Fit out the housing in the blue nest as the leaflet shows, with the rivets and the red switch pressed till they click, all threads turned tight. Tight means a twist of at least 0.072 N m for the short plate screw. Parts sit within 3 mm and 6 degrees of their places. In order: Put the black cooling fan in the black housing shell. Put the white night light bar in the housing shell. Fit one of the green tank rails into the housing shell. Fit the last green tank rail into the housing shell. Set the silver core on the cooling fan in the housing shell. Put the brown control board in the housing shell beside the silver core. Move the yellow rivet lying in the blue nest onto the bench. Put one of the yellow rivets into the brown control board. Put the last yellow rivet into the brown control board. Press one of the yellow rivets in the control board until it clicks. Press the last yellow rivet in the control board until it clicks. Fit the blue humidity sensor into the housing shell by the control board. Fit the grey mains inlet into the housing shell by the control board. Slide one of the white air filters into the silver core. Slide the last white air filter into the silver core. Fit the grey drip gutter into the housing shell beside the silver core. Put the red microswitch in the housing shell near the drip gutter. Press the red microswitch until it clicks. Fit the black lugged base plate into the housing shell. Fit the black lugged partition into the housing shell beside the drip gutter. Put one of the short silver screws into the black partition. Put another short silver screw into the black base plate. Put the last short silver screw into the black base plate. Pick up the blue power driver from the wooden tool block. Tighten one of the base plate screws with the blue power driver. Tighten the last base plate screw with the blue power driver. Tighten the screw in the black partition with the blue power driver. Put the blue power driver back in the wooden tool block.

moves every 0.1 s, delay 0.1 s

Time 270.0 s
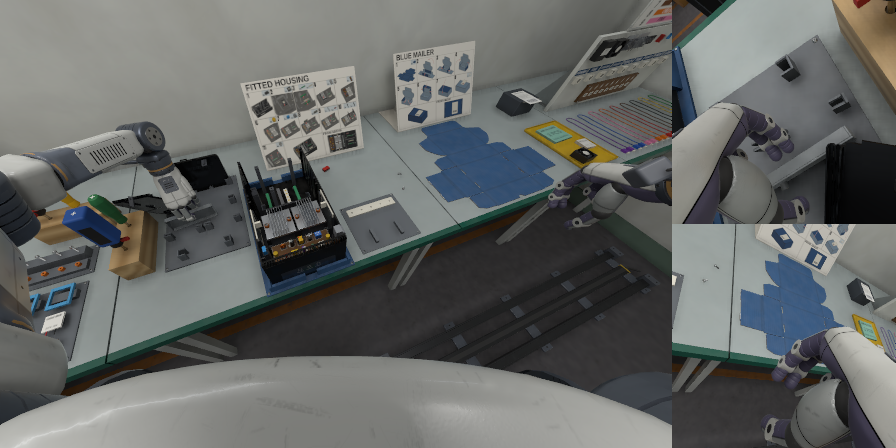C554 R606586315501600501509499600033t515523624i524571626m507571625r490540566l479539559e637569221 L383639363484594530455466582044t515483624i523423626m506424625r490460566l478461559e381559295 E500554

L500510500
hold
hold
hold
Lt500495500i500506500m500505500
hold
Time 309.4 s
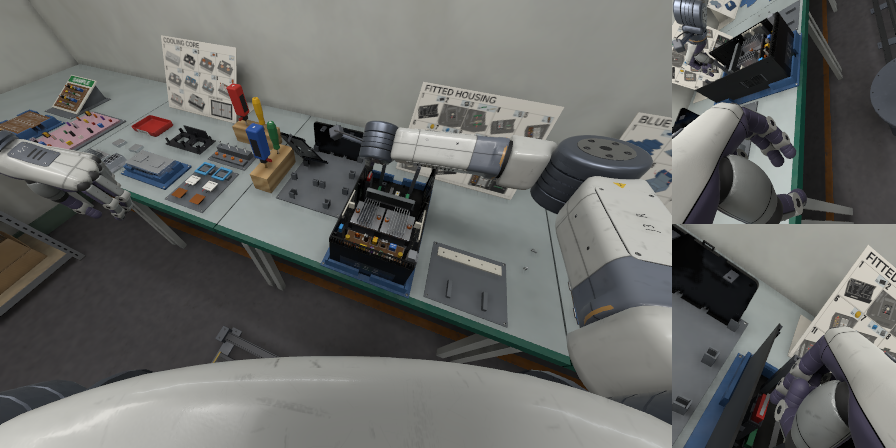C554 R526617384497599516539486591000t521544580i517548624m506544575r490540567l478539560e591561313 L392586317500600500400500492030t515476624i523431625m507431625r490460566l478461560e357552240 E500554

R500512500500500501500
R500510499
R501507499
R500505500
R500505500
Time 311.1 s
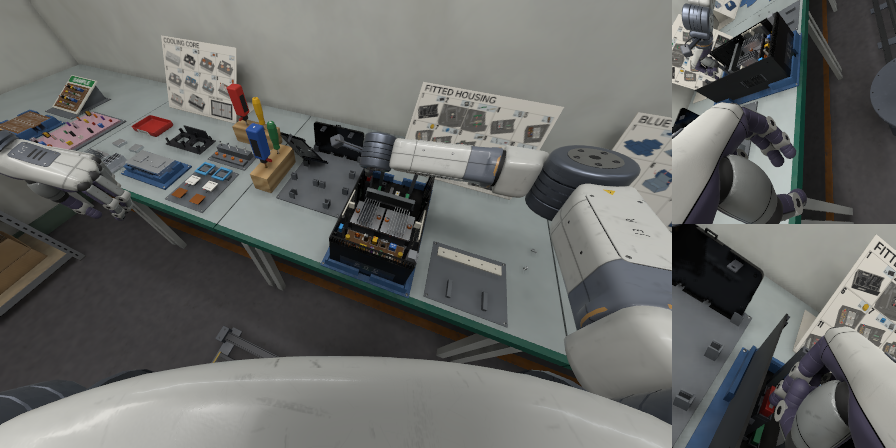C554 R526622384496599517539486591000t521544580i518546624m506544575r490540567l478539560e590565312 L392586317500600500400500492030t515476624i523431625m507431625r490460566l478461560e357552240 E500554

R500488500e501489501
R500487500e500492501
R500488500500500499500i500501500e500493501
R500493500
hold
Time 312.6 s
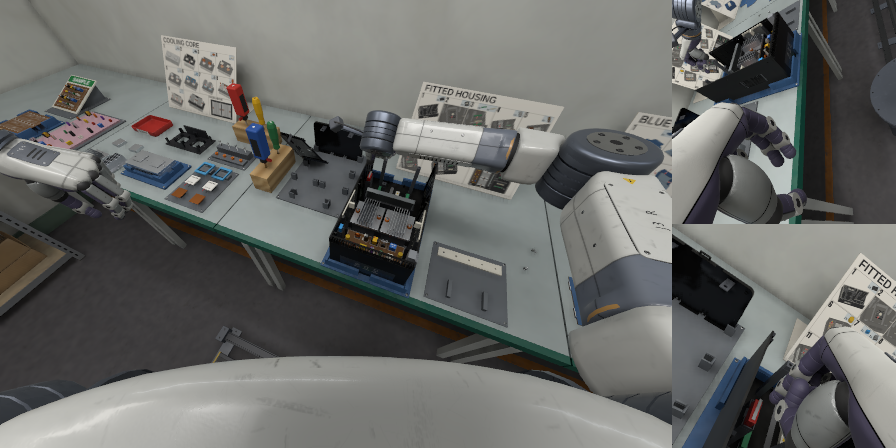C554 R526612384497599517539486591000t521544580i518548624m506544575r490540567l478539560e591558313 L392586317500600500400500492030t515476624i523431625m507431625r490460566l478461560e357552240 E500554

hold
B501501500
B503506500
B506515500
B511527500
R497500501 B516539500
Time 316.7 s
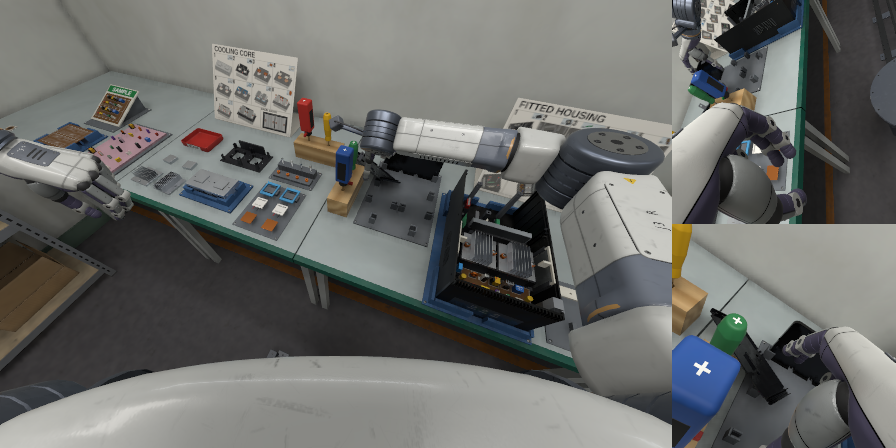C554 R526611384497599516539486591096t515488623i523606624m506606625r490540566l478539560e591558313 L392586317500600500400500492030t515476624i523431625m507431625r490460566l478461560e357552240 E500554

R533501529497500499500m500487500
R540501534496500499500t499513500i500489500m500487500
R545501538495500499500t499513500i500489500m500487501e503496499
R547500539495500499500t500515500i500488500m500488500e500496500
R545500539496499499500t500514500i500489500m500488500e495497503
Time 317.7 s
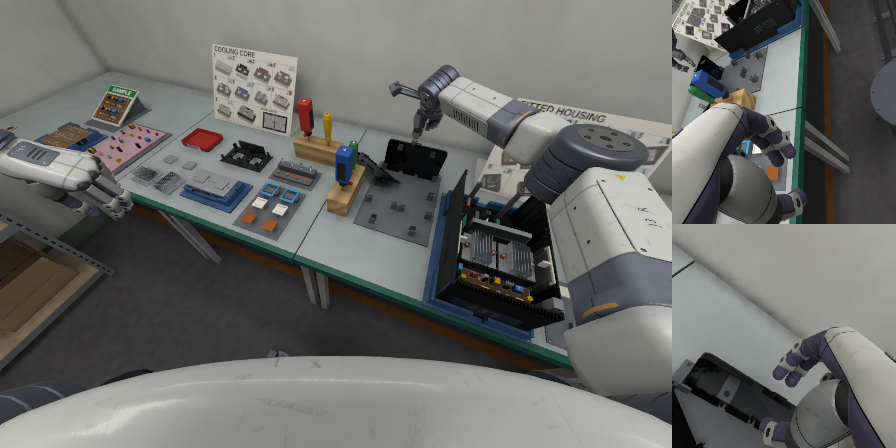C554 R566612417499600501538499593038t515520624i523573626m506573625r490540566l478539560e587558314 L392586317500600500400500492030t515476624i523431625m507431625r490460566l478461560e357552240 E500554

R512500512t501510498i500493498m500495498r500500498l501500498
Rt500504499i500497499m500498499r500500499l501500500
Rt500499500i500502500m500501500
R500500500r500500501l500500501
Rt500497501m500502501
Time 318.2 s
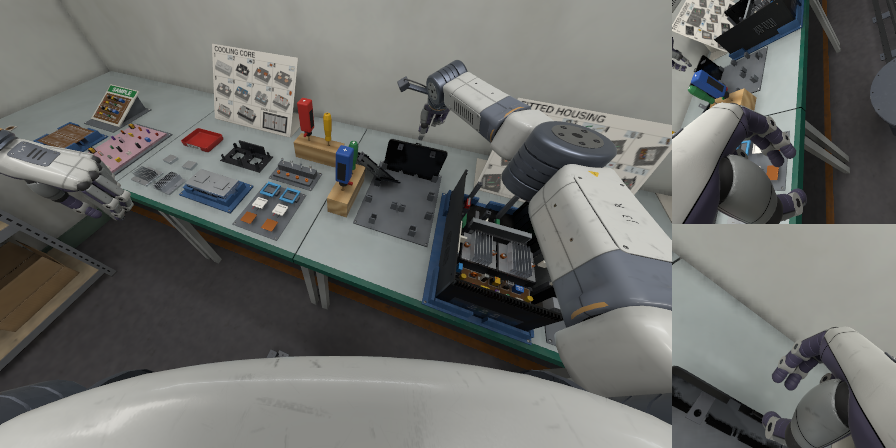C554 R571612421500600500538500593031t515524624i523570625m506570625r490540566l479539559e579558317 L392586317500600500400500492030t515476624i523431625m507431625r490460566l478461560e357552240 E500554

R499504498
R497512494
R497517492
R498517494
R499515498
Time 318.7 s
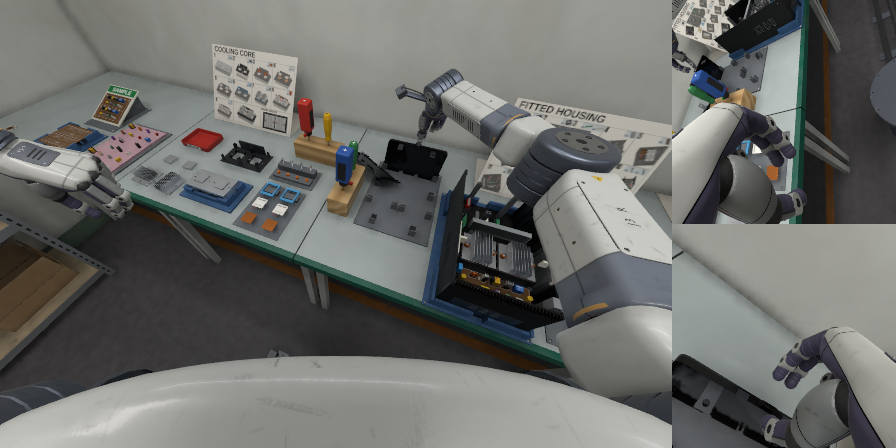C554 R570617419500600500538500593034t515522624i523572625m506572625r490540566l479539560e582560316 L392586317500600500400500492030t515476624i523431625m507431625r490460566l478461560e357552240 E500554

R499514499
R499515500
R500514500
R500511500
R500506500
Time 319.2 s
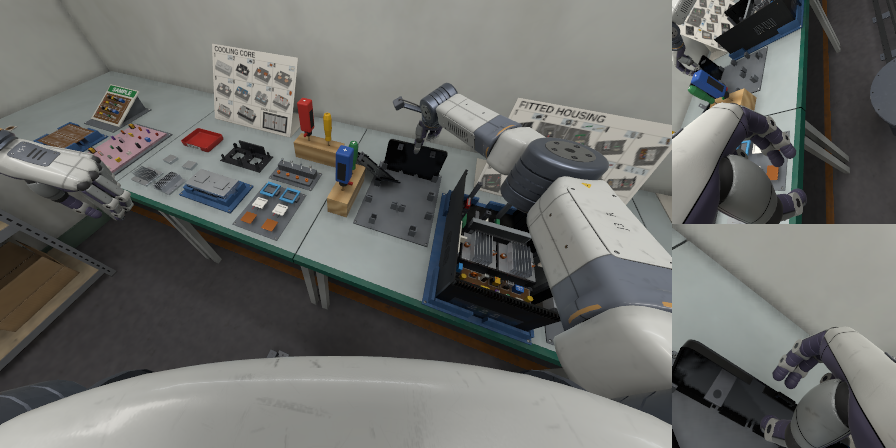C554 R570623419500600500538500593034t515522624i523572625m506572625r490540566l479539560e582564316 L392586317500600500400500492030t515476624i523431625m507431625r490460566l478461560e357552240 E500554

hold
hold
hold
Rt500505500i500496500m500495500
hold
Rt500505500i500496500m500495500
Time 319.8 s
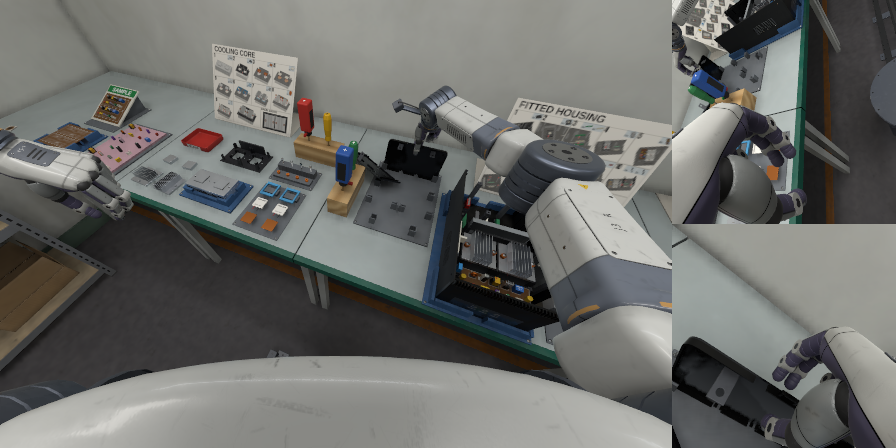C554 R570625419500600500538500593032t515523624i523571625m506571625r490540566l479539560e581565316 L392586317500600500400500492030t515476624i523431625m507431625r490460566l478461560e357552240 E500554

Rt500504500i500496500m500495500
Rt500504500i500496500m500495500
Rt500504500i500496500m500495500
Rt500504500i500496500m500495500
Rt500504500i500496500m500495500
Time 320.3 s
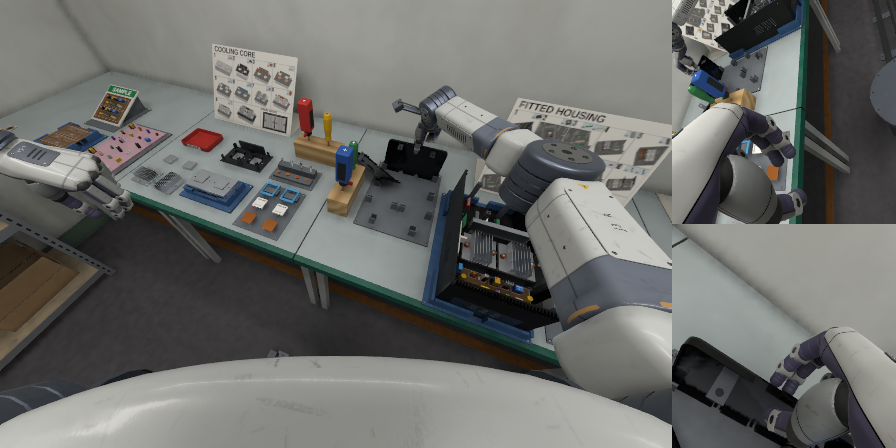C554 R570625419500600500538500593016t515531624i523563625m506561625r490540566l479539560e581565316 L392586317500600500400500492030t515476624i523431625m507431625r490460566l478461560e357552240 E500554

Rt500504500i500496500m500495500
Rt500504500i500496500m500495500
Rt500504500i500495500m500495500
Rt500504500i500495500m500495500
Rt500504500i500495500
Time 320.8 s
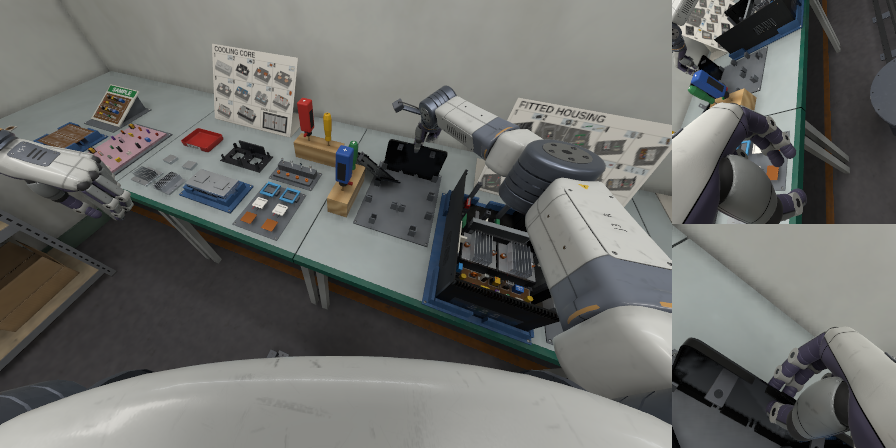C554 R570625419500600500538500593004t515537624i523558625m506554626r490540566l479539560e581565316 L392586317500600500400500492030t515476624i523431625m507431625r490460566l478461560e357552240 E500554

Rt499500500i500495500m500499500
Rt500503499i500499500m500497499
Rt500507497i499499498m500495497r500500498l500500498
Rt501510496i499498498r500500497l501500497
Rt501509497r500500497
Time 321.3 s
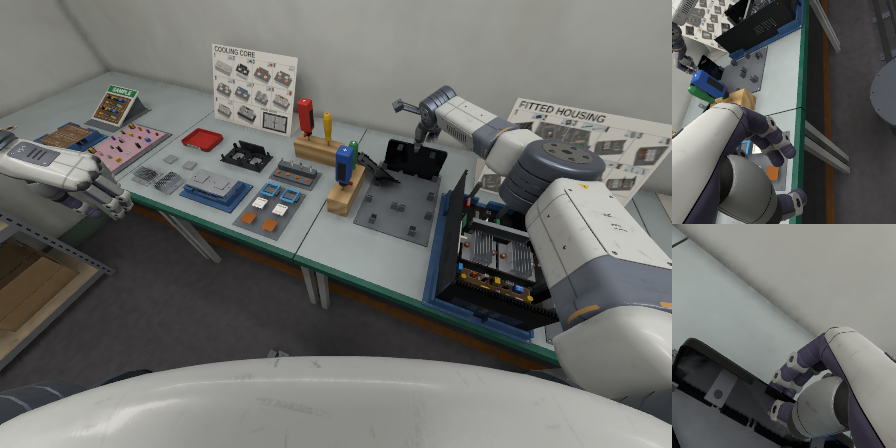C554 R570625419500600500538500593000t515539624i523553625m507552626r490540565l478539559e581565316 L392586317500600500400500492030t515476624i523431625m507431625r490460566l478461560e357552240 E500554

Rm499495498r500500497l501501497
Rr500500497
R500497500r500500497l500500498
R500494500m499494497r500500497l500500498
R500488500
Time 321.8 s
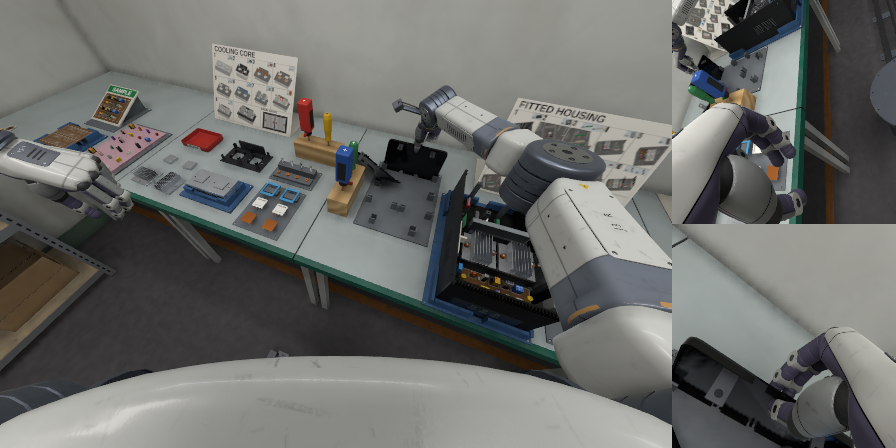C554 R570624419500600500538500593000t515539624i523553625m507552626r490540560l479540555e581565316 L392586317500600500400500492030t515476624i523431625m507431625r490460566l478461560e357552240 E500554

R500482500r500501497l500501498e504488500
R500477500
R500475500
R500481499r500501499l500501499
R500490500
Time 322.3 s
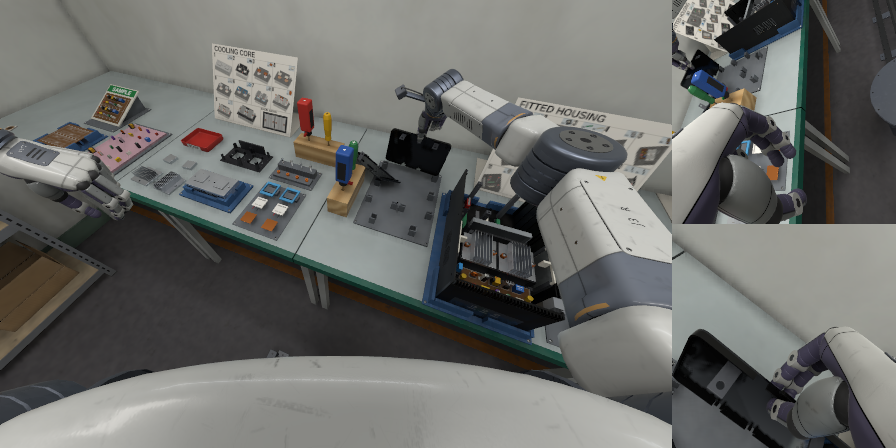C554 R570615419500600500538500593000t516539624i523554625m506551625r490541557l478541552e583560316 L392585317500600500400500492030t515476624i523431625m507431625r490460566l478461560e357552240 E500554

hold
Rr499501499l500501499
hold
R500497500
R501487499
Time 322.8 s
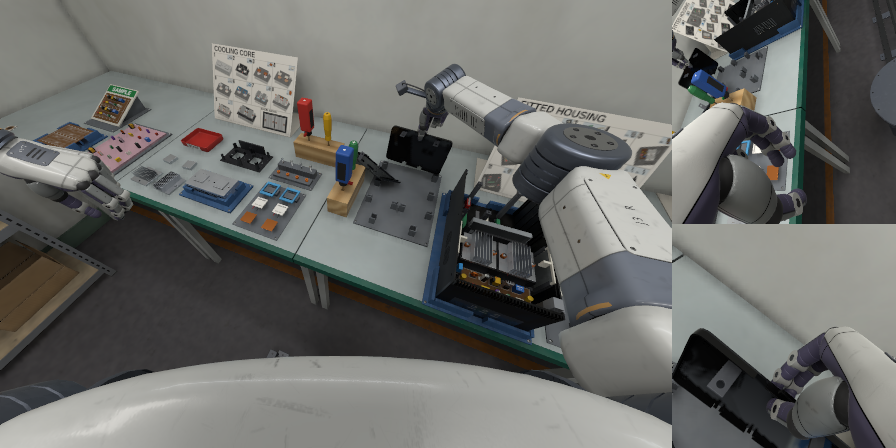C554 R570613419500600500538500593000t516539624i523554625m506551625r490542556l478542551e583559316 L392585317500600500400500492030t515476624i523431625m507431625r490460566l478461560e357552240 E500554

R504475497
R516467487501499501500
R529467477501498501500
R540468469501497501500e554484472 Le500500499
R542471467500497501500e550484468
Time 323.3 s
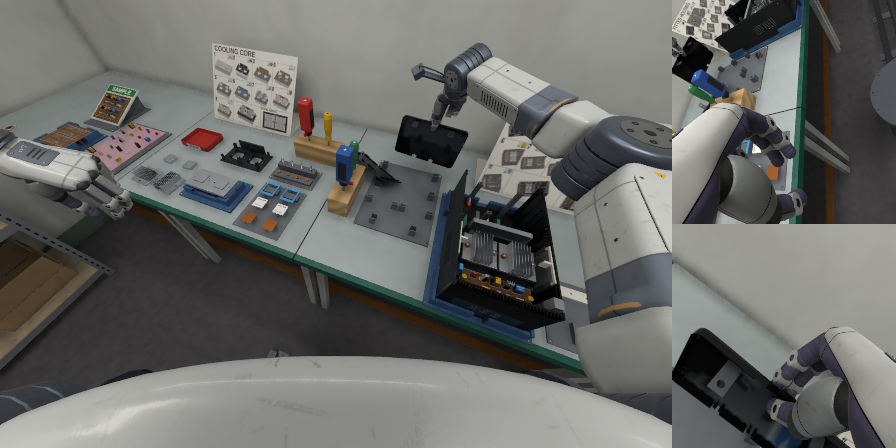C554 R578601413500600501536499593000t516539624i523554625m506551625r490542556l478542551e594554311 L392586317500600500400500492030t515476624i523431625m507431625r490460566l478461560e357552240 E500554

R544473466500497501500
R543476466500497501500
R545480464501497501500t499508497m500496498r500501500
R546484463501497501500
R548491462501497501500
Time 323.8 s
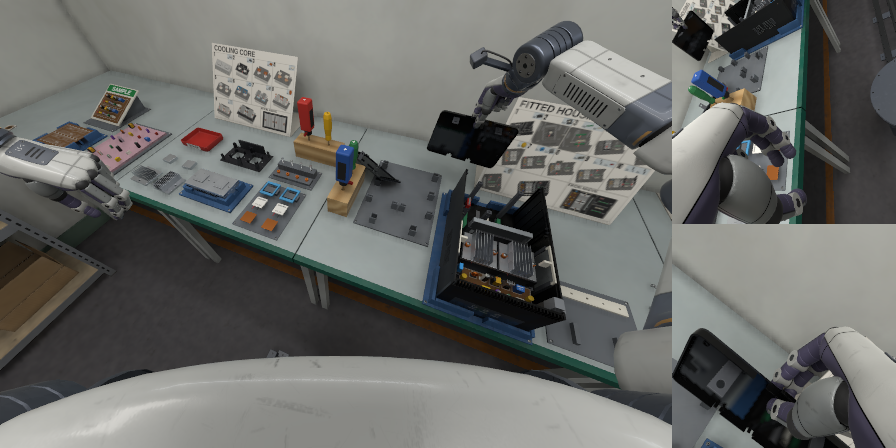C554 R599588395498600503532498595000t515539624i523554625m506551625r490542556l478542551e617548294 L392585317500600500400500492030t515476624i523431625m507431625r490460566l478461560e357552240 E500554

R547495463501497501500
R546499464500497501500e527502456
R542500468500497501500e521500460
R531506476500497501500
R518511485
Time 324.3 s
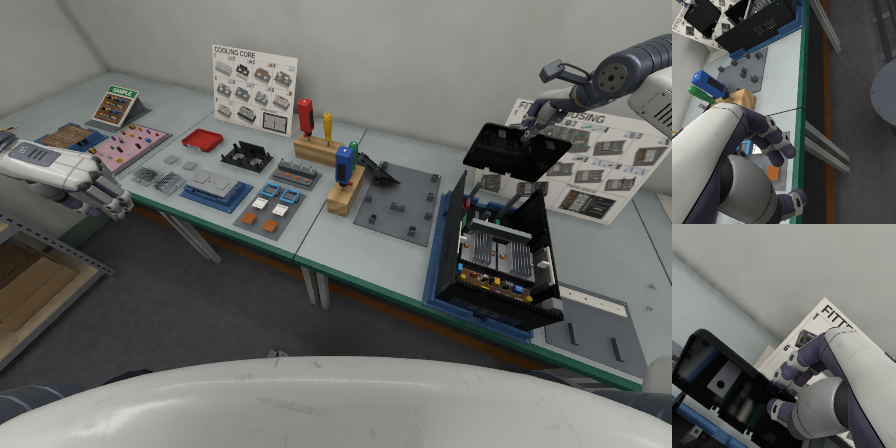C554 R621587378497600504527497596000t515539624i523554625m507551625r490543556l478542551e631550273 L392586317500600500400500492030t515476624i523431625m507431625r490460566l478461560e357552240 E500554

R507508495
R502504499
hold
hold
hold
